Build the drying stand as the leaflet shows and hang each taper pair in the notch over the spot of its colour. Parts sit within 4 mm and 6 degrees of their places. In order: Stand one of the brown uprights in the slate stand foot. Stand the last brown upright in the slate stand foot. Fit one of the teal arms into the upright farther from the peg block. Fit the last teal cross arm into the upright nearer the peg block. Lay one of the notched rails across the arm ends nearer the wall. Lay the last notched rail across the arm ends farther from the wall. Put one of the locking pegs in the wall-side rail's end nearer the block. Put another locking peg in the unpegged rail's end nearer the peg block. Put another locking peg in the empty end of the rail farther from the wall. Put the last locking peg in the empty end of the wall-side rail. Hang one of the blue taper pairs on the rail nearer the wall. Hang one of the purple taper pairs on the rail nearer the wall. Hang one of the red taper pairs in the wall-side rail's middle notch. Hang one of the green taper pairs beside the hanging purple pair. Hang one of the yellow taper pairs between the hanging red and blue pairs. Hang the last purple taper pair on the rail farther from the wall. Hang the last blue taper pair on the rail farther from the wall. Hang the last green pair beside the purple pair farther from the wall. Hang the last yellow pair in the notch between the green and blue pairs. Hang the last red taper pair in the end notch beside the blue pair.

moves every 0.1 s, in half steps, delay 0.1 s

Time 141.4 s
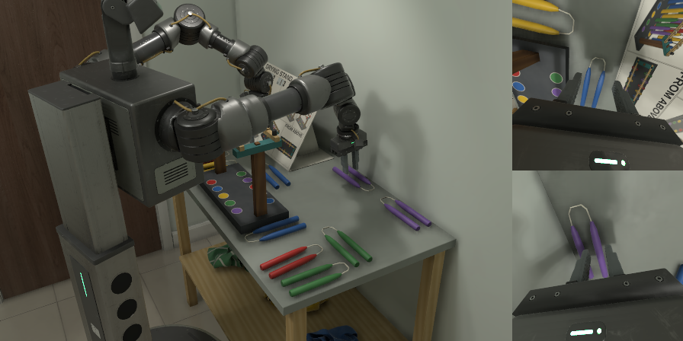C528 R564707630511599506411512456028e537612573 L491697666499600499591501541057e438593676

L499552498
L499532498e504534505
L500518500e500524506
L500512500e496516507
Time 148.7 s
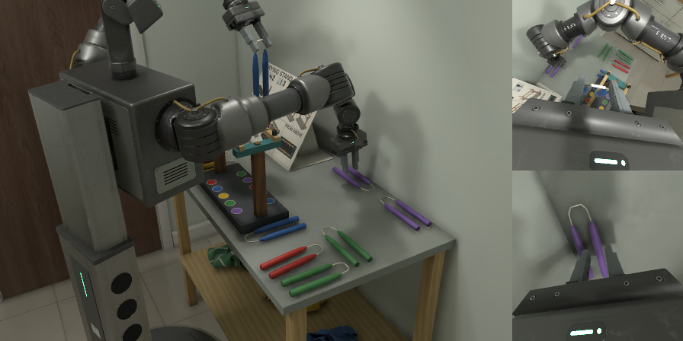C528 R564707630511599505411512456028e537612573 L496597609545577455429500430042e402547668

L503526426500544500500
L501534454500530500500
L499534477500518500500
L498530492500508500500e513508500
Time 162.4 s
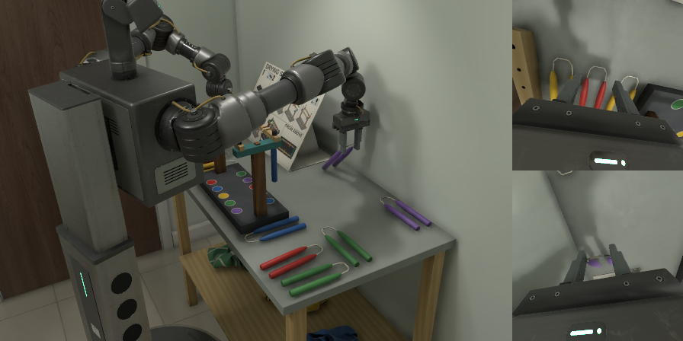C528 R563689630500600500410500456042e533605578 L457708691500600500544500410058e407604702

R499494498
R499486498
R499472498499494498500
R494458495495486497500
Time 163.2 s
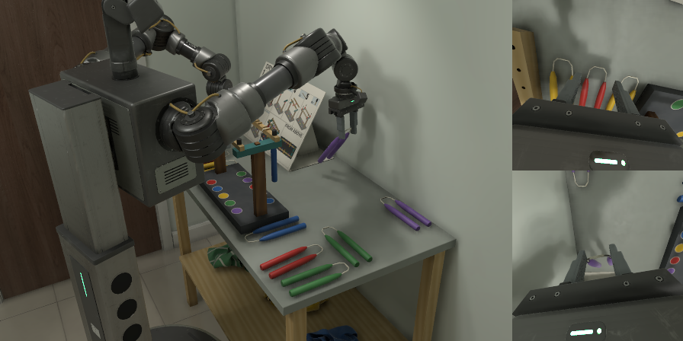C528 R559672628509599490425501434042e528592579 L457708692500600500544500410058e407604702

R471408481480444477500
R472412483484442474500
R471416486488440472500
R467418489490438474500
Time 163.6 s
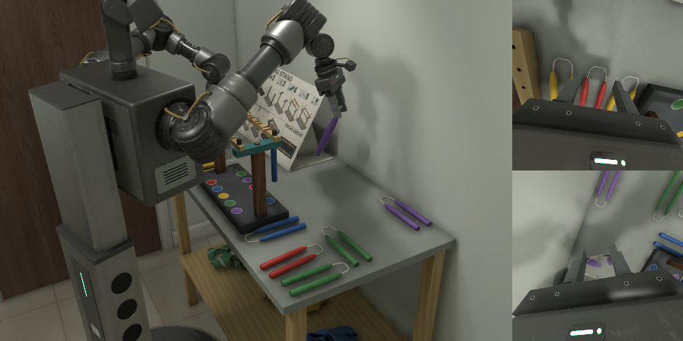C528 R553652624533593486460501409042e519572577 L457708692500600500544500410058e407604702

R464418490494438475500
R461422495499436475500
R458426498501434477500e477430430
R452428500503434480500
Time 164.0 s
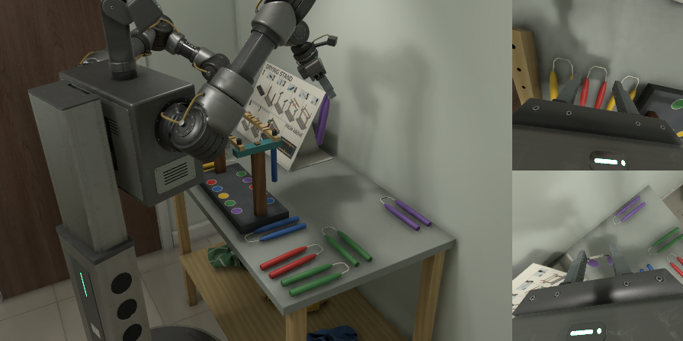C528 R545635623554584505508501400042e513555565 L457708691500600500544500410058e407604702

R446430500504432484500
R440432503505430490500e515472404
R435436505505430494500
R431440506502430499500
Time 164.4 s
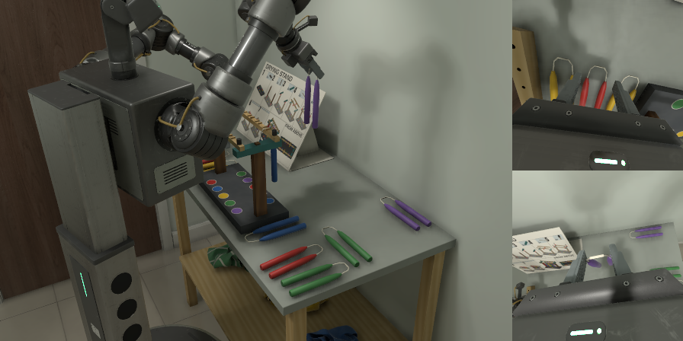C528 R532619623553577536557500418042e511544546 L457708691500600500544500410058e407604702

R423442508501428502500
R417444510501426502500
R414450511500428500500
R410456512500430500500e516510464
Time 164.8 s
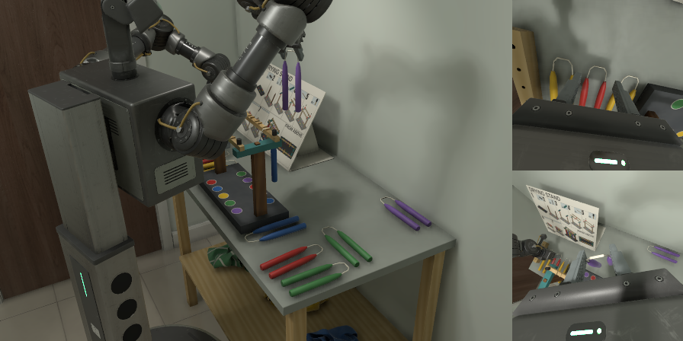C528 R515607625527576559591500459042e517544528 L457708691500600500544500410058e407604702

R403462517499428502500e513510481
R397468518499430502500
R394480523499432502500
R399494524501438502500
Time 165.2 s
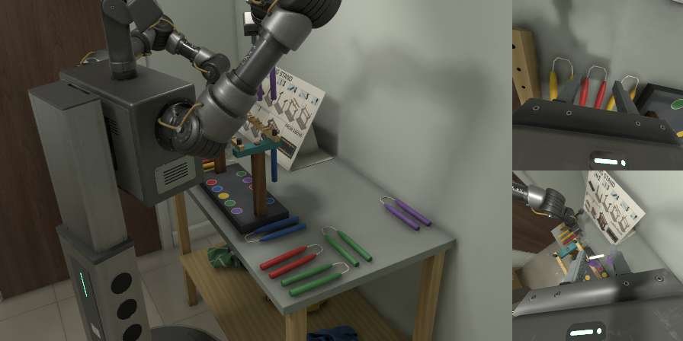C528 R494599628494577564599499510042e519546523 L457708691500600500544500410058e407604702

R421512522501452502500
R448526515499466502500
R475530507499480502500
R490530503499490502500
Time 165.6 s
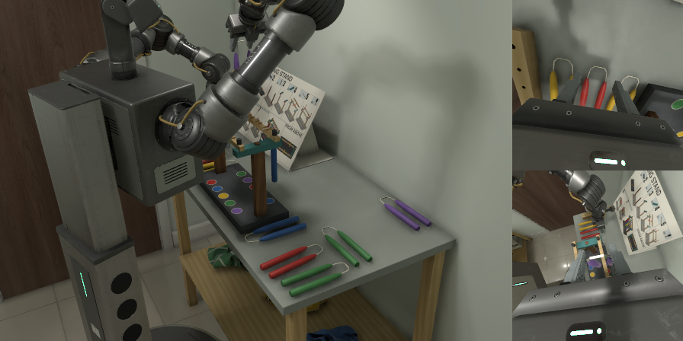C528 R479602632474577558591499542042e522549531 L457708692500600500544500410058e407604702

R498522501
R500512500500498500500e501500502
R499506498
hold
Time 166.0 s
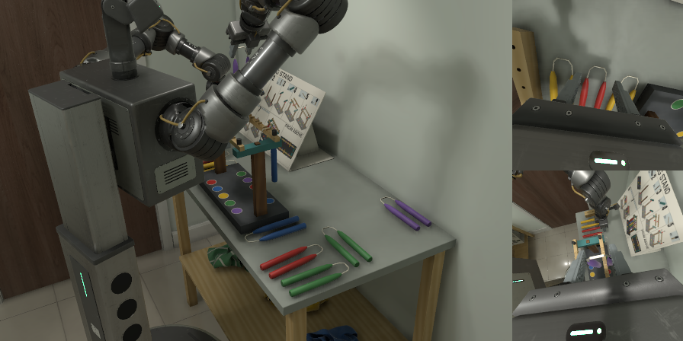C528 R479606633471577558589500545042e524551533 L457708691500600500544500410058e407604702

R500500500
hold
hold
hold
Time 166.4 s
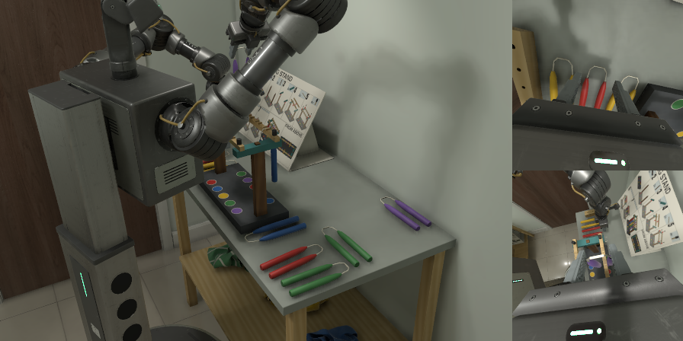C528 R479606633471577557589500545042e524551533 L457708691500600500544500410058e407604702

hold
R498502501502502499500
R499508502502502501500
R497522505502502501500
R499536504502502501500
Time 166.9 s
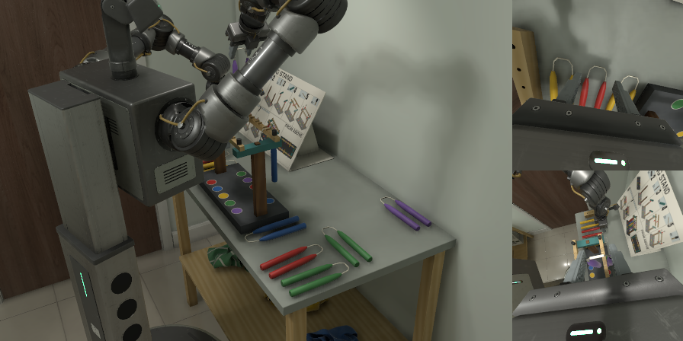C528 R478607633472576558590500544042e524552533 L457708691500600500544500410058e407604702

R499552502
R500562500
R500580500e520532525
R500594500e524540532
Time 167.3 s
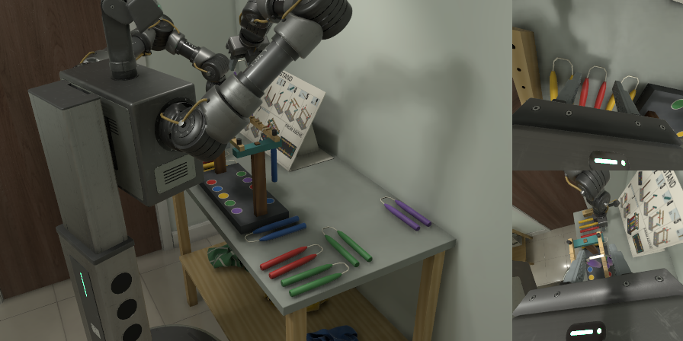C528 R478618634472575560590500543042e528556537 L457708691500600500544500410058e407604702

R500600500e526546538
R502602499e527552540
R501598498e526556538
R499590498e524556537
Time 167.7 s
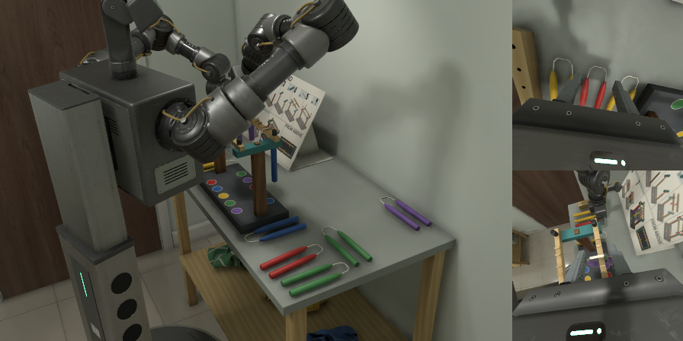C528 R478640634472575560590500543042e533566545 L457708691500600500544500410058e407604702

R499566498e516544526
R499540498e511528516
R499520498e504514507
R499510498e503508503
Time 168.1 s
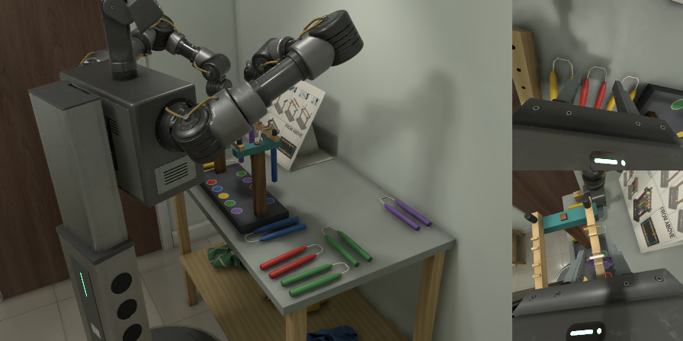C528 R478655634472575560590500543042e537576551 L457708692500600500544500410058e407604702

R500504500e501504502
hold
hold
hold
hold
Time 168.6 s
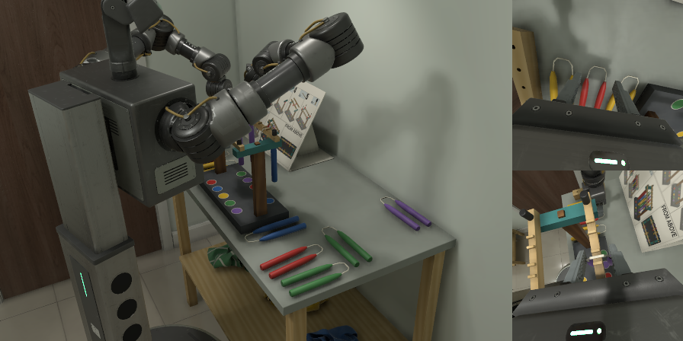C528 R478656634472575560590500543042e538577552 L457708691500600500544500410058e407604702

R500500500502500499516
hold
hold
hold
hold
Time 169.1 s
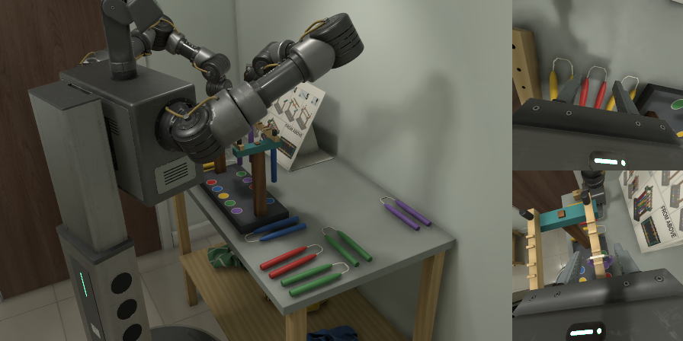C528 R478656634472575560590499543058e538577552 L457708691500600500544500410058e407604702

hold
hold
hold
hold
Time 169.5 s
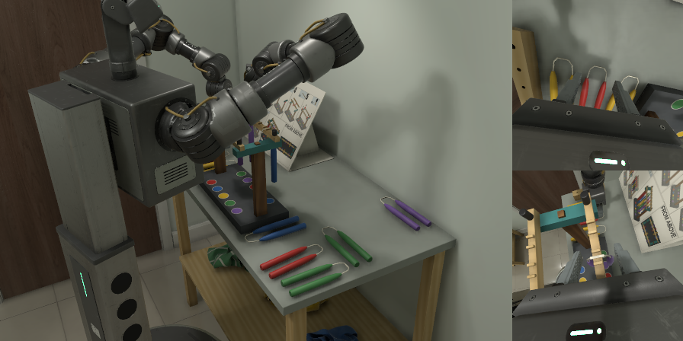C528 R478656634472575560590499543058e538577552 L457708691500600500544500410058e407604702

R501494496 L500506500
R503488491 L499516498
R507480483 L499528498500498500500
R512470476 L499536498
R519462465498500501500 L499538498e501538504
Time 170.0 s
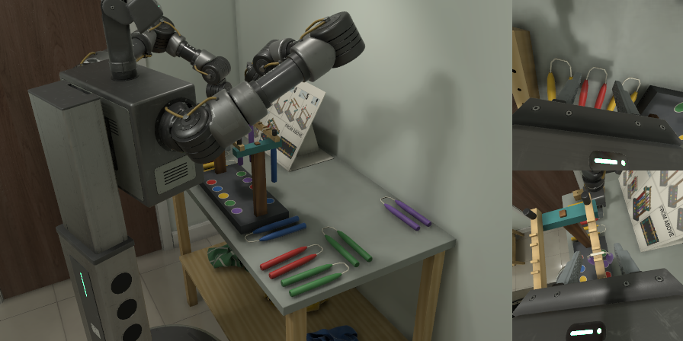C528 R479654632472575560590499543058e538576549 L457711691500600500545500410058e408606702

R531456455493500498500 L500534500e499536504
R558458443488500493500 L500522500e501522502
R586464432483498491500 L499512498500500500484e502514499
R611482425476498488500e499484406 L500506500
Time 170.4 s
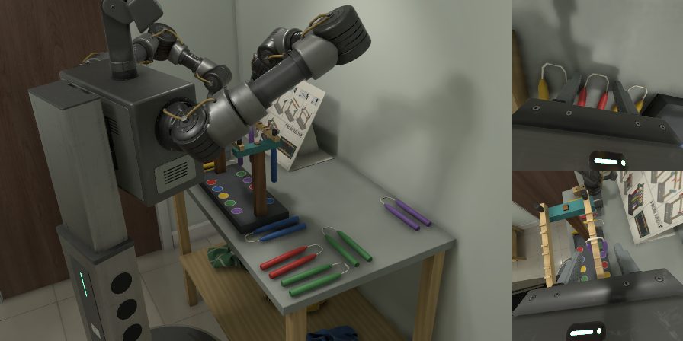C528 R487645622474578557590499543058e538570534 L457718691500600500545500411058e408613702

R619500425471500488500e495488428
R606518429473500487500e498494451
R585530435475500487500 L498502501500500500497
R565532445480500489500
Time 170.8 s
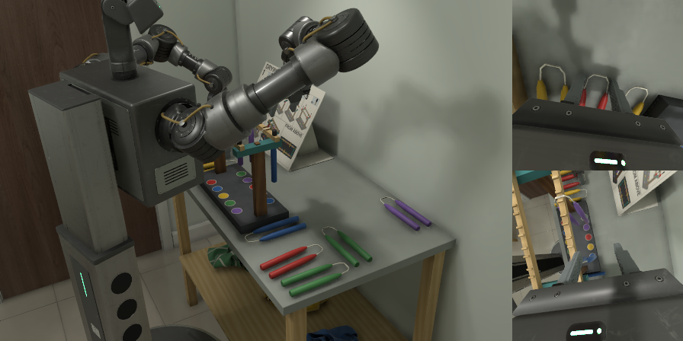C528 R510644606480589541590500544058e538568517 L457719691500600500545500411044e408614702

R547530455485500492500
R532524467488498493500
R517516480
R506508492
